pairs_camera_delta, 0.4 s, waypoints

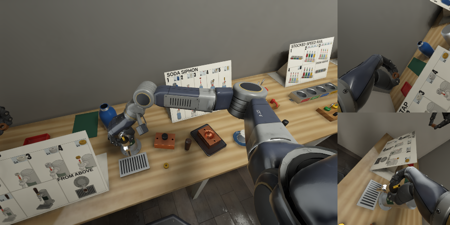R -175 112 587, 1 66 75, -97 18 -14, 27, tips 15 25 124, 24 67 125, 6 68 125, -10 40 59, -21 40 53. L -483 39 428, -21 42 88, -11 89 -45, 14, tips 16 -31 124, 23 -61 125, 7 -60 125, -10 -43 56, -22 -42 51. Base. Head -17 49. Camera 726, 0 -66 -75

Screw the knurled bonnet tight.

R: position x=+1 y=+0 z=+1 rotation rx=+0.5 ry=+23.6 rz=+26.9 grip=-15 thumb thumb_x=+2 thumb_y=+16 thumb_z=-4 index index_x=-1 index_y=-9 index_z=-2 middle middle_x=+0 middle_y=-8 middle_z=-3 ring ring_x=+0 ring_y=+2 ring_z=-2 little little_x=+0 little_y=+2 little_z=-2 | L: position x=+0 y=+0 z=+0 grip=-14 thumb thumb_x=+1 thumb_y=-11 thumb_z=-3 index index_x=+0 index_y=+6 index_z=-1 middle middle_x=+0 middle_y=+4 middle_z=-1 ring ring_x=+0 ring_y=+0 ring_z=+0 little little_x=+1 little_y=+1 little_z=+1 | base forward=+0 left=+0 turn_left=+0.0 | head pan=+0.1 tilt=-0.1
